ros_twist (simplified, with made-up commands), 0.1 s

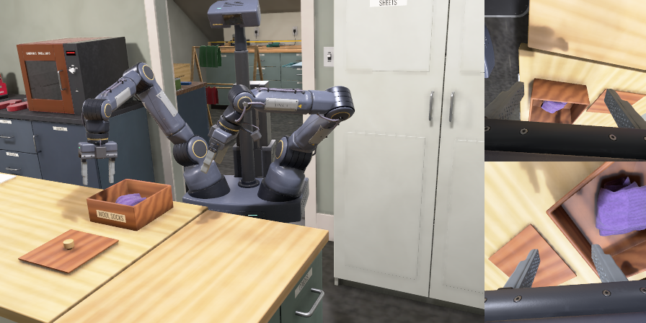R 473 -365 151, 16 -5 -99, -68 72 -15, 70. L 420 3 197, 5 -45 -89, 100 -5 8, 110. Base. Camera 1786 466 671, -92 -25 -31, -24 97 -6

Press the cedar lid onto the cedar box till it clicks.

right_twist: {linear: {x: 0.183, y: 0.007, z: -0.054}, angular: {x: 0.23, y: -0.11, z: -1.16}}
right_gripper: {position: 0.070}
left_twist: {linear: {x: 0.000, y: 0.000, z: 0.000}, angular: {x: 0.00, y: 0.00, z: 0.00}}
left_gripper: {position: 0.110}
cmd_vel: {linear: {x: 0.000, y: 0.000}, angular: {z: 0.00}}
